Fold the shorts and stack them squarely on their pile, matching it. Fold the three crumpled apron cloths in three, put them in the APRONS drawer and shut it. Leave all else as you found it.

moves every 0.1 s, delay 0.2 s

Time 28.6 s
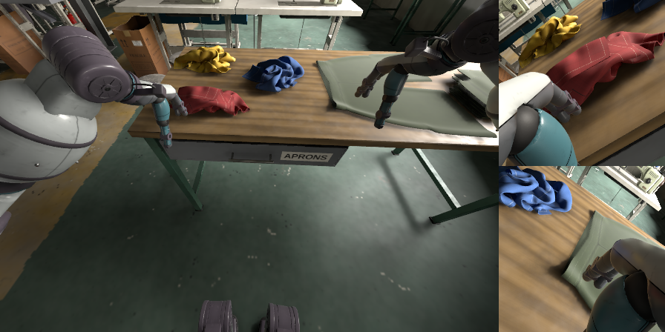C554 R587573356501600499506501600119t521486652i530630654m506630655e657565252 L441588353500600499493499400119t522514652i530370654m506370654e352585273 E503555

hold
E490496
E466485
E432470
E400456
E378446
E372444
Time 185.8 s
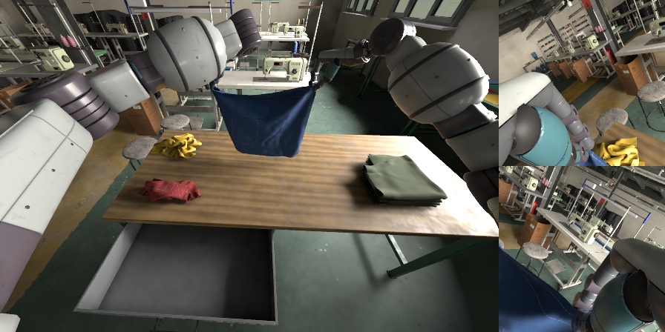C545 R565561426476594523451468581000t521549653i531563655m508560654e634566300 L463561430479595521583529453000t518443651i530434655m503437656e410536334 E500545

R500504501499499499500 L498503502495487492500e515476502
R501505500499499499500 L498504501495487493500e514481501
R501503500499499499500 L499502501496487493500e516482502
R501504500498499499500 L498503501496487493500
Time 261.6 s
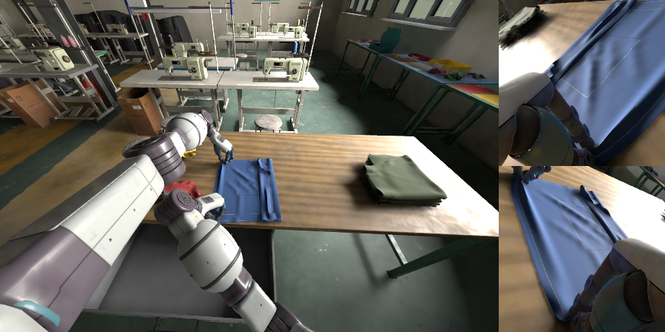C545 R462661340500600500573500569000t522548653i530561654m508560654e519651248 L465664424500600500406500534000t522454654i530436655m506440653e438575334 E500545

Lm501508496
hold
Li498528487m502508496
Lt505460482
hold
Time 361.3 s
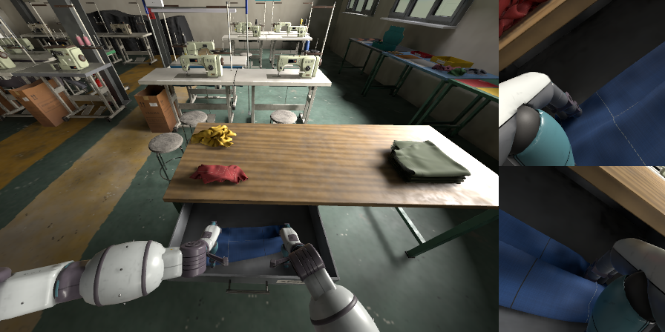C545 R538696319500600500504500600119t521489653i529627654m506639653e587650189 L461698321500600500496500400119t522518650i530375655m506364653e355606262 E500545

R501503503m500493501 L499504503t500490503i500504500m500506501
R500503503m500492501 L499504503t501497501i500499498m500502500
R500503503m500492502 L499504503t501501500i501496498
R500503503i500502500m500493502 L499503503t500503499i501496497m500499499
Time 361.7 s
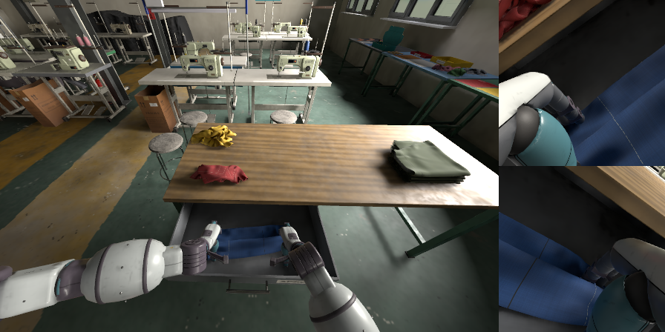C544 R538697320500600501504499600119t521489653i530626655m506633653e587650190 L461697323500600500496500400102t521503655i529387658m506376655e355606263 E500545

R500503503i500501500m500493502 L499502504
R500503502m500494501 L499502504
R500503502m500495501 L499502504m499501500
R500503503i500499500 L500502504
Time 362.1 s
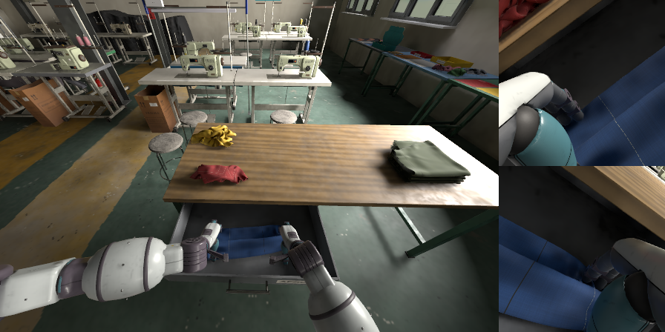C545 R538696322500600502504498600118t521489653i530628654m505628655e587651191 L461698324500600499496499400108t521507654i530382655m506375654e355606263 E500545

Rm501496501 L500502504
hold
R500504500m501499501
hold
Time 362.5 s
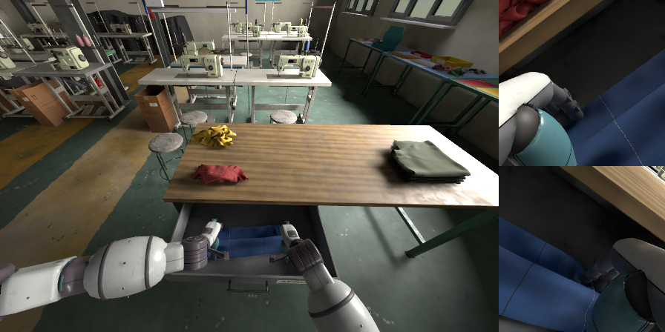C545 R538696323500600502504498600116t521489653i530627654m506625655e587651192 L461698325500600500496500400108t521508653i530382655m505377654e356606264 E500545

Rm500500501
R500503500m500501500 L499501500t501499500
R500499500 L499498500
R500495500 L500493500
R500488501m501501500 L500487501m500501500
R500485501m500502500 L500485500i500501500
R500490500 L500490500t500501500i500494500m500499500
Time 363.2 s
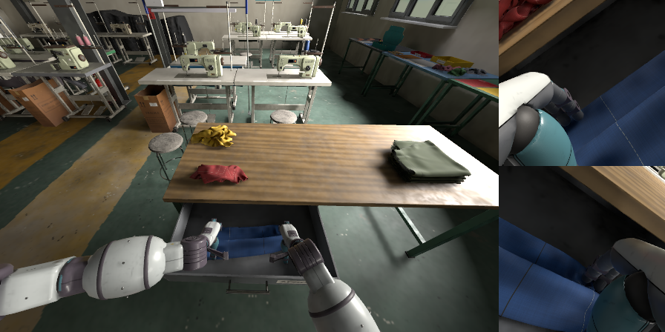C545 R538695322500600501504499600116t521489653i530627654m506626655e587651192 L461696325500600500496500400107t522507653i530382655m505377654e355606263 E500545

Lt500504499i500492500m500496500
L500500500i500492499
hold
R500498500t500503501i500496501m500498500 L500498500t500495500i500503500m500504500
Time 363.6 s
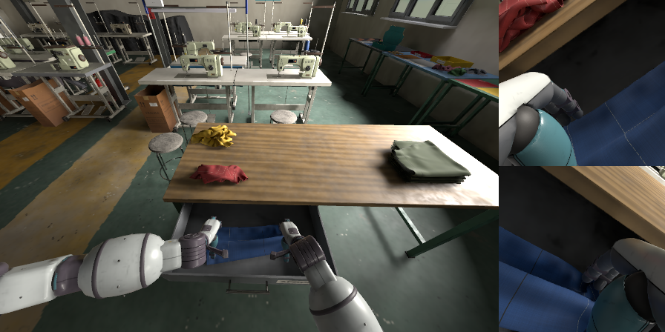C545 R538691322500600500504500600117t521489653i530627654m506627655e587651193 L461692325500600500496500400112t521508653i530376655m505376654e354604263 E500545

R500492500t500507501i500492501m500495500 L500492500t500491500i500507500m500508500
R500485501t500510500i500490500m500492499 L500486500t500489500i500510500m500510500
R500483503t500510500i500490500m500490500 L500483499t500490500i500510500m500510500e497493504
R500483506t500509499i500491499m500489500 L500483500t500490500i500510500m500511500e497493505
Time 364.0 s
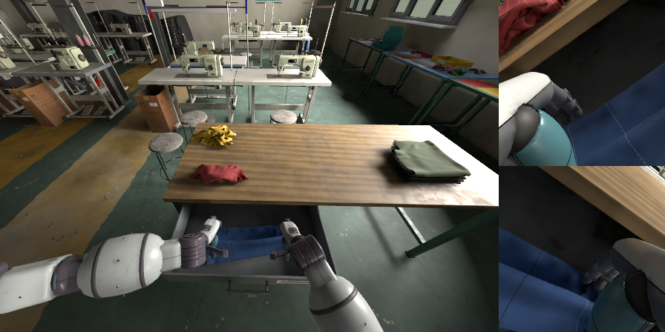C545 R538690322500600500504500600111t521492654i530623655m506625655e587651194 L461691325500600500496500400107t522505653i530378655m505378654e354604263 E500545

R500484510t500509500i500490500m500489500 L500484500i500510500m500511500e497493503
R500485511t500510500i500489500m500489500 L500486500t500493500i500506500m500505500
R500489509t500511500i500489500m500489500 L500489500t500494500i500506500m500505500
R500494506t500510500i500489500m500489500 L500493500t500494500m500502500
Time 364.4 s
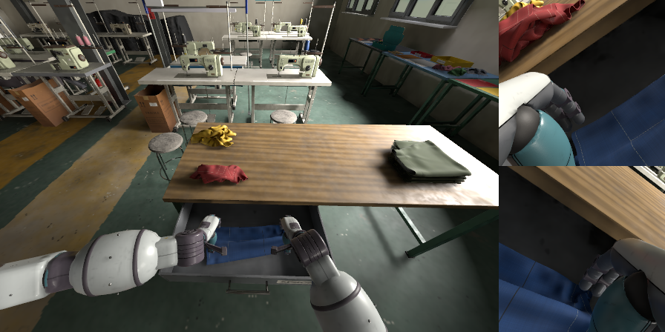C545 R538683325500600500504500600085t521505653i530609654m506612654e587652198 L461684325500600500496500400081t522493653i530391654m505391654e352601264 E500545

R500497503t500509500i500495500m500489500 Lt500499500i500501500m501500500
Rt500508500i500495500m500495500 Lt500500501i500501500m501500500
Rt500502500m500495500 Lm500502500
Rt500502500i500497500
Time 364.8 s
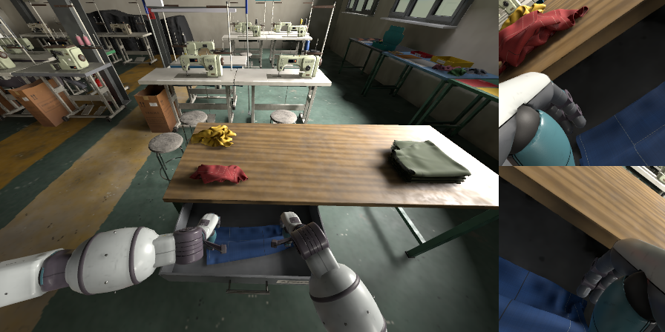C545 R538680327500600500504500600059t521518653i530597655m506598655e587653201 L461680325500600500496500400071t522487653i530396654m506395654e352600265 E500545

Rt500502500i500498500m500498500
Rt500499500i500502500m500502500
R501504502500499500500t500495500i500506500m500506500
R502509505500498500500t500493500i500508500m500508500
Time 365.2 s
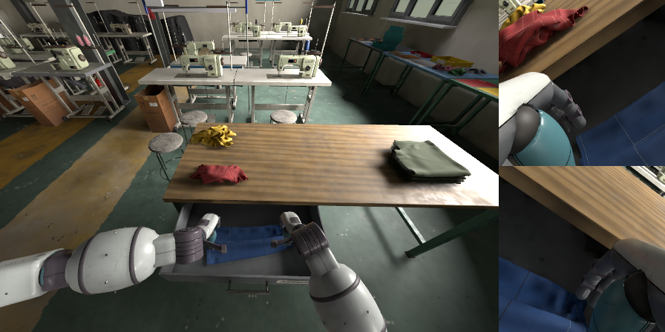C545 R538680327500600500504500600051t521521653i530593655m506593654e587653201 L461680325500600500496500400071t522488654i530397654m506397654e352600265 E500545

R503512507500497500500
R504513508500497500500
R504513508501497500500
R503513507501497500500
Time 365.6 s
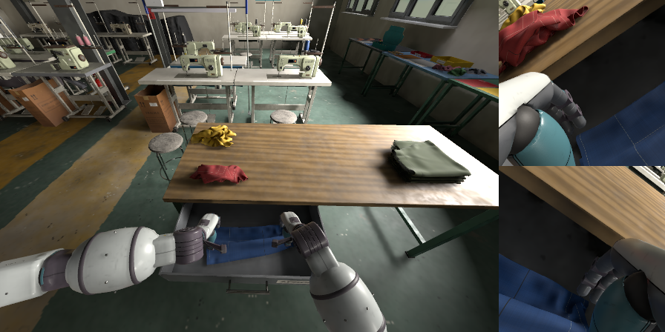C545 R539683329500600499501501600064t521516653i530601655m506601655e588653202 L461681325500600500496500400071t522488654i530397654m506397654e352600265 E500545

R502509505
R501504502500499500500
hold
hold
